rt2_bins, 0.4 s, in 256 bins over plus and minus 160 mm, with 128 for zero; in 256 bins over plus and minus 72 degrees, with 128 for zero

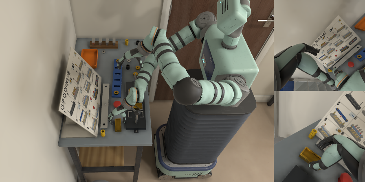R 526 140 44, -1 21 -98, 100 6 0, 50, tips 13 9 105, 20 71 105, 5 71 105. L 465 54 391, 0 0 -100, -100 0 0, 81, tips 13 10 103, 18 -89 104, 3 -90 105. Base. Camera 511 822 1195, -7 -61 -79, -100 4 5

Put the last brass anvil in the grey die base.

0 128 127 108 128 128 127 97 128 128 128 128 128 128 128 128 128 128 128 128 128 128 128 0 128 128 128 128 128 128 128 128 128 128 128 128
